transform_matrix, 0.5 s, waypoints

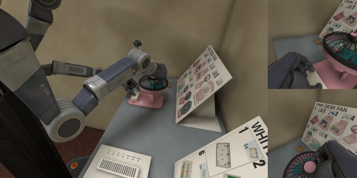R 494 121 163, 2 60 -80, 100 4 5, 20, tips 19 22 124, 15 69 125, 6 46 63, -10 44 56, -22 42 51. L 408 182 46, 52 -49 -70, -70 -71 -2, 20, tips 20 -23 124, 17 -72 125, 6 -44 73, -9 -40 64, -21 -40 58. Base. Camera 263 -472 490, 17 83 -54, 97 -22 -3
right matrix: -0.063 0.998 0.016 0.494 0.802 0.041 0.596 0.121 0.594 0.050 -0.803 0.163; gripper: 0.020; thumb: 0.019 0.022 0.124; index: 0.015 0.069 0.125; middle: 0.006 0.046 0.063; ring: -0.010 0.044 0.056; little: -0.022 0.042 0.051
left matrix: 0.486 -0.701 0.522 0.408 -0.500 -0.713 -0.492 0.182 0.717 -0.022 -0.697 0.046; gripper: 0.020; thumb: 0.020 -0.023 0.124; index: 0.017 -0.072 0.125; middle: 0.006 -0.044 0.073; ring: -0.009 -0.040 0.064; little: -0.021 -0.040 0.058
base: 0.000 0.000 0.000

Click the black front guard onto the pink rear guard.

right matrix: -0.053 0.999 0.013 0.494 0.811 0.035 0.583 0.124 0.582 0.042 -0.812 0.165; gripper: 0.028; thumb: 0.020 0.016 0.124; index: 0.015 0.075 0.125; middle: 0.006 0.045 0.063
left matrix: 0.504 -0.705 0.499 0.405 -0.499 -0.709 -0.498 0.180 0.705 0.002 -0.709 0.035; gripper: 0.024; thumb: 0.015 -0.020 0.124; index: 0.015 -0.073 0.125; middle: 0.006 -0.044 0.072
